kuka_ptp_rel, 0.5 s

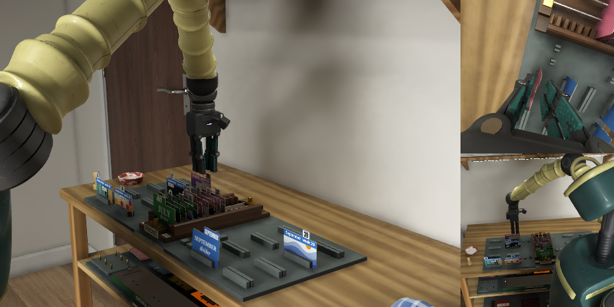R joints 125 -1 24 81 -25 -49 -37, 851 -7 101, 0 0 -100, -93 36 0, 24. Torso joints 603. Camera -486 -1029 541, 80 56 -24, 57 -82 -2

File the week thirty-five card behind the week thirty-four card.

PTP_REL {A1 -0.94, A2 -0.21, A3 -0.28, A4 -0.34, A5 -0.14, A6 0.66, A7 0.00}
